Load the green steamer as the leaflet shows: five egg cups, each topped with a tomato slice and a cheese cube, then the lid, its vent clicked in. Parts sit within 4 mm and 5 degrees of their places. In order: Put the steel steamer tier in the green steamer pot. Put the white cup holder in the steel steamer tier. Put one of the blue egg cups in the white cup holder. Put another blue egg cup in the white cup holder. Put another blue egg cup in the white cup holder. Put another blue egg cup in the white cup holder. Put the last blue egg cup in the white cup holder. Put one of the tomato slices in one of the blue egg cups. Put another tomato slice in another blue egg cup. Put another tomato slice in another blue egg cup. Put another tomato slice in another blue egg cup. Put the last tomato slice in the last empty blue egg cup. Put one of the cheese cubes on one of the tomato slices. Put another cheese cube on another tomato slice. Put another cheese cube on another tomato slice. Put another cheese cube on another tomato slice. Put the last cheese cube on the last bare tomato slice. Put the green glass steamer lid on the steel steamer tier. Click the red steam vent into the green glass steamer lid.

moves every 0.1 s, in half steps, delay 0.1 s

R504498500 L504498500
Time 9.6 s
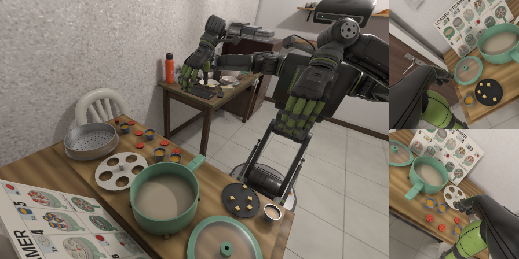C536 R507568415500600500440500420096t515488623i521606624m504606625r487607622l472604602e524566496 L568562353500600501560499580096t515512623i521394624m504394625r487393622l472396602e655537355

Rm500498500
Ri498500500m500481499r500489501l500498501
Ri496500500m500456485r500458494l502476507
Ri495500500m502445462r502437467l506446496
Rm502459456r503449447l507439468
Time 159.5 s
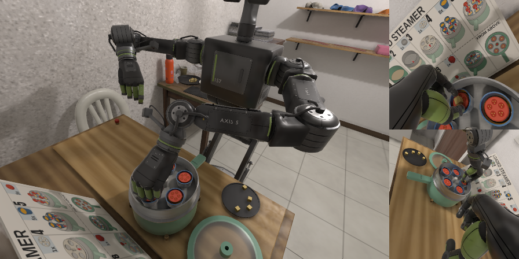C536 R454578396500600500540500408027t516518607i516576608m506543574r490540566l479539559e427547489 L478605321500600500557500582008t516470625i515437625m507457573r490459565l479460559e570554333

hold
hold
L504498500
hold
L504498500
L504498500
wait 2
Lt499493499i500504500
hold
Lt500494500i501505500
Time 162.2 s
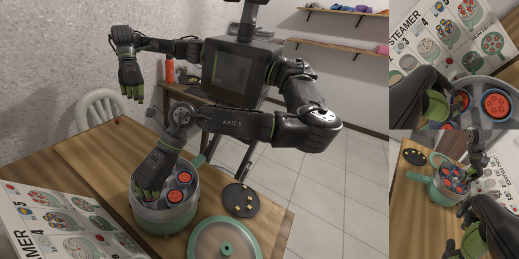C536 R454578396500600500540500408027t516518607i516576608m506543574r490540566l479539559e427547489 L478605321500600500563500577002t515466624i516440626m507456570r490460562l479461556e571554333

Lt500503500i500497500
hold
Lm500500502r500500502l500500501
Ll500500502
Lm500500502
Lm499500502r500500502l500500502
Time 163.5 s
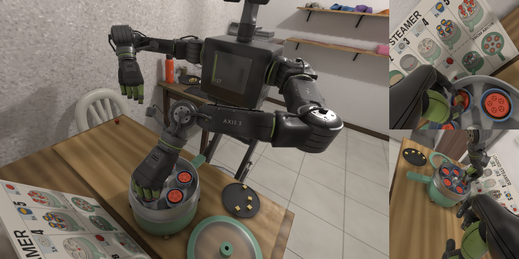C536 R454578396500600500540500408027t516518607i516576608m506543574r490540566l479539559e427547489 L478604321500600500563500578007t515469624i516437626m506457574r490460566l479461560e571554333

L544466506500526500500t500501500
L556480507500534500500
L560492507500536500500
L560498507500538500500
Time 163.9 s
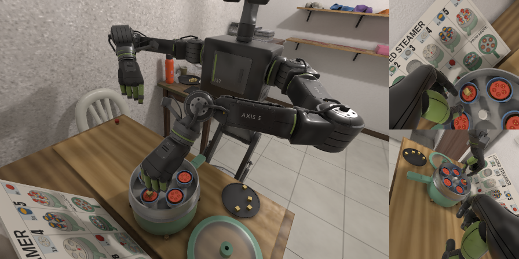C536 R454578396500600500540500408027t516518607i516576608m506543574r490540566l479539559e427547489 L485597322500600500575500566008t515469625i516437626m506457574r490460566l479461560e581551330

L558500509500538500500
L558500509500536500500e570496501
L558498507500536500500
L560496507502536500500
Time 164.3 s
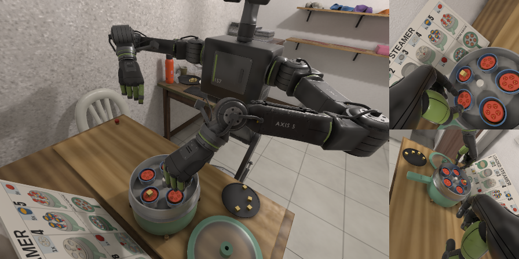C536 R454578396500600500540500408027t516518607i516576608m506543574r490540566l479539559e427548489 L498597323500600499591500542008t515470625i516437626m506457574r490460566l479461560e597552330

L558496509502536500500t500501500i499499500
L558500509500536500500
L558500509500538500500
L558500507500538498500
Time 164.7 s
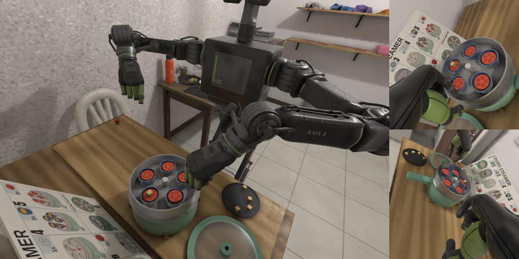C536 R454578396500600500540500408027t516518607i516576608m506543574r490540566l479539559e427548489 L511597325500600500599500515009t514470625i515436626m506457574r490460566l479461560e611553332

L558500507500538498500
L556504507500536500500
L552510507500536500500
L550518506500538500500
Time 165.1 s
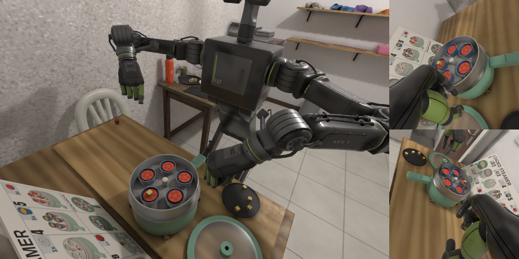C536 R454578396500600500540500408027t516518607i516576608m506543574r490540566l479539559e427548489 L523597326500600500599500486009t514471625i515436626m506457574r490460566l479461560e621554335

L546522506500538500500
L542528506500536498500
L540534506500536498500e508504504
L538540506500538500500
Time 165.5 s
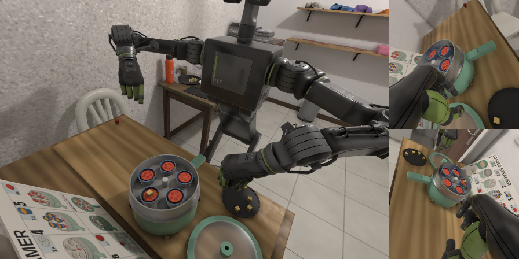C536 R455578396500600500540500408027t516518607i516576608m506543574r490540566l479539559e427548489 L533603327500600500591500459009t514471625i515436626m506457574r490460566l479461560e625556337

L536542506500538500500
L534544506498536498500
L530544505498536498500
L522548505500536500500
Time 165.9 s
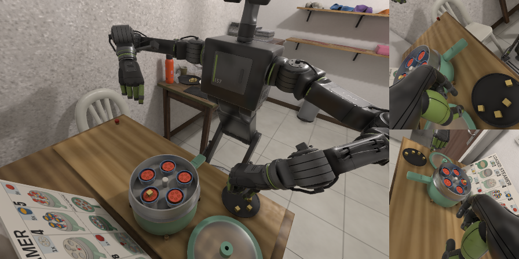C536 R455578396500600500540500408027t516518607i516576608m506543574r490540566l479539559e427548489 L541612328500600500576500435009t514471625i515436626m506457574r490460566l479461560e626559338

L514546503500534500500
L508536502500526500500
L502524502500518500500
hold
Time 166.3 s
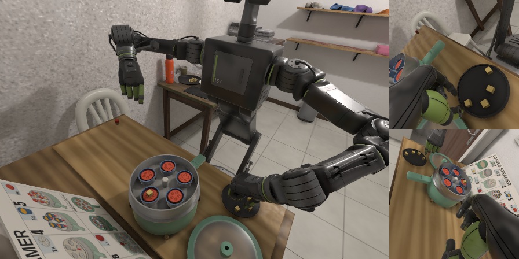C536 R454578396500600500540500408027t516518607i516576608m506543574r490540566l479539559e427548489 L545622328500600500558501418009t514471625i515436626m506457574r490460566l479461560e623563337

hold
L502498502
hold
hold
hold
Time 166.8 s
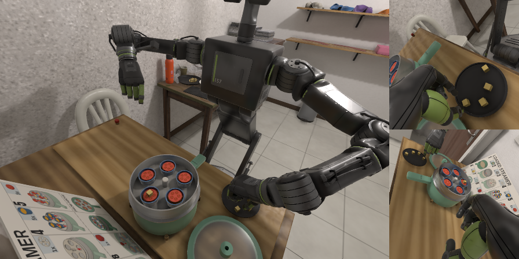C536 R454578396500600500540500408027t516518607i516576608m506543574r490540566l479539559e427547489 L545624328500600500555500416009t514471625i515436626m506457574r490460566l479461560e622563337

L500498502
L498498502
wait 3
L502506502498502500500
L502518502498506498500
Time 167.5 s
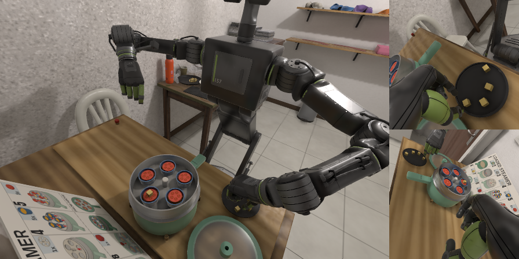C536 R454578396500600500540500408027t516518607i516576608m506543574r490540566l479539559e427548489 L544624328500600500555500416009t514471625i515436626m506457574r490460566l479461560e621563337

L500530504500508498500
L500536502500506500500
L500530502
L502520502
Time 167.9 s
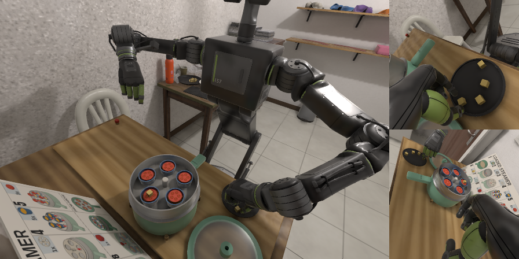C536 R454578396500600500540500408027t516518607i516576608m506543574r490540566l479539559e427548489 L544630329500600500551500414009t514471625i515436626m506457574r490460566l479461560e619566336

L502508502
hold
Lt501495500i501507500
hold
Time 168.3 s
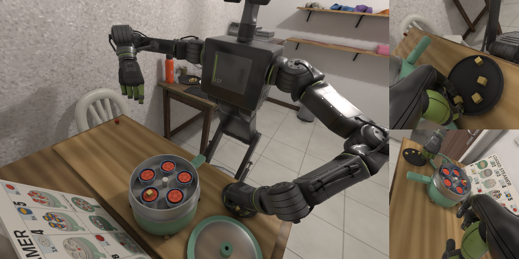C536 R455578396500600500540500408027t516518607i516576608m506543574r490540566l479539559e427547489 L544633329500600500551500414009t514470624i515436626m506457574r490460566l479461560e619567336

Lt501494500i501507500
Lt500497500i501506500
Lt500496499i501506498m500500499r500500499l500500499
Lm500500497r500500498l500500498
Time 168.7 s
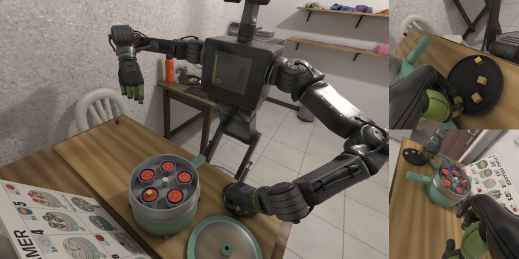C536 R454578396500600500540500408027t516518607i516576608m506543574r490540566l479539559e427548489 L544633329500600500551500414003t515467625i516442627m506457574r490460566l479461560e619567336

Li500504498r500500497l500500497
Lm500500497
hold
hold
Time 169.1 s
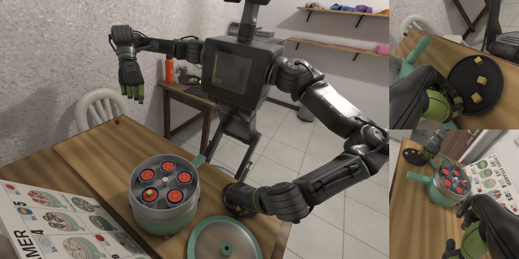C536 R454578396500600500540500408027t516518607i516576608m506543574r490540566l479539559e427548489 L544633329500600500551500414003t515467625i516442626m506456571r490460563l479461557e619567336

L500484502
L500466502m500500499r499499499l500499499e500482496
L496440500
L490420500500498500500
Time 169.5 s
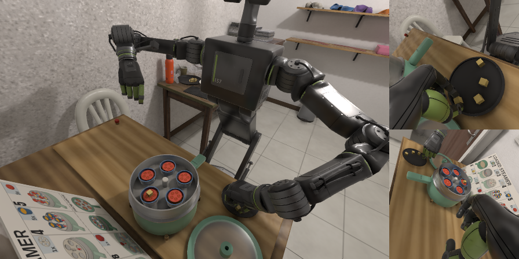C536 R454578396500600500540500408027t516518607i516576608m506543574r490540566l479539559e427547489 L544629329500600500551500414003t515467625i516442626m506456570r490459562l479460557e619565336

L472414499500494500500
L452414496500490500500
L440420495500488500500
L434424493500486500500e449472482
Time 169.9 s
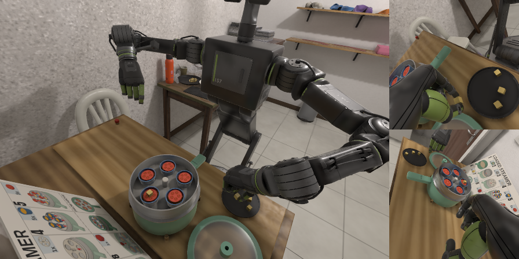C536 R455578396500600500540500408027t516518607i516576608m506543574r490540566l479539559e427547489 L538612328500600499555500416003t515467625i516442626m506456570r490459562l478460556e616560334

L424436490502484500500
L416452488500480500500
L408472488500478502500
L405490487500478502500
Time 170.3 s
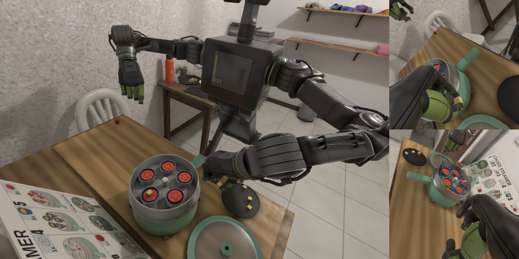C536 R454578396500600500540500408027t516518607i516576608m506543574r490540566l479539559e427548489 L521598325501600500565500424003t515467625i516442626m506456570r490459562l478460556e603555331

L405500487500480500500
L412504488498480500500
L434504491498484502500e444494503
L460502494498490502500
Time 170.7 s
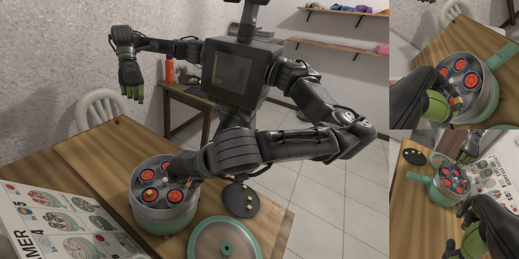C536 R454578396500600500540500408027t516518607i516576608m506543574r490540566l479539559e427548489 L500598323501600501576500435003t515467625i516442626m506456570r490459562l478460556e585555330

L484500497
hold
L504498500
hold
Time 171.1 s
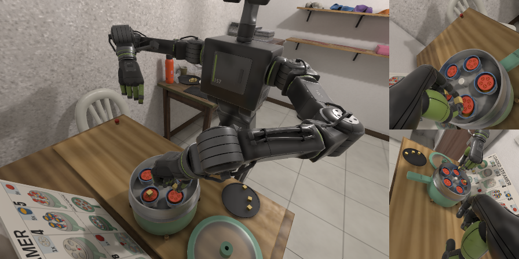C536 R454578396500600500540500408027t516518607i516576608m506543574r490540566l479539559e427547489 L494598322501600500579499439003t515467625i516442626m506456570r490459562l478460556e581554331

hold
hold
L502506500500498502500
L502516500500496502500
